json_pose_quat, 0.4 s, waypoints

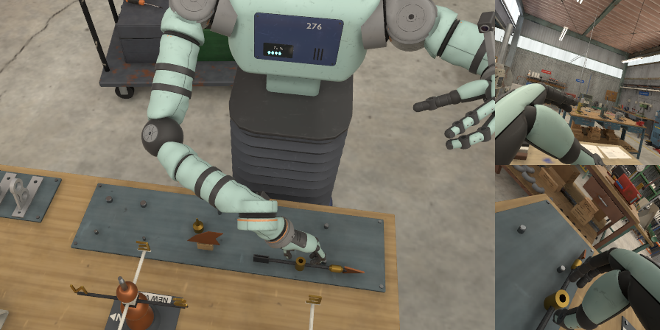R 456 68 51, -1 1 -100, 0 100 1, 39, tips 13 12 105, 20 63 106, 5 65 105. L 506 197 565, 34 -89 -29, -88 -20 -42, 81, tips 13 10 103, 18 -89 104, 3 -89 105. Base. Camera 943 23 997, -61 -9 -79, -15 99 0
{"right": {"position": [0.456, 0.068, 0.051], "rotation": [0.003, 0.002, -1.000, -0.007], "gripper": 0.039, "thumb": [0.013, 0.012, 0.105], "index": [0.020, 0.063, 0.106], "middle": [0.005, 0.065, 0.105]}, "left": {"position": [0.506, 0.197, 0.565], "rotation": [0.218, 0.543, -0.592, 0.554], "gripper": 0.081, "thumb": [0.013, 0.010, 0.103], "index": [0.018, -0.089, 0.104], "middle": [0.003, -0.089, 0.105]}, "base": [0.000, 0.000, 0.000]}

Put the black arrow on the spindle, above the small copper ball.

{"right": {"position": [0.457, 0.069, 0.032], "rotation": [0.002, 0.002, -1.000, -0.007], "gripper": 0.033, "thumb": [0.013, 0.016, 0.105], "index": [0.020, 0.062, 0.105], "middle": [0.005, 0.062, 0.105]}, "left": {"rotation": [0.218, 0.543, -0.593, 0.554]}}
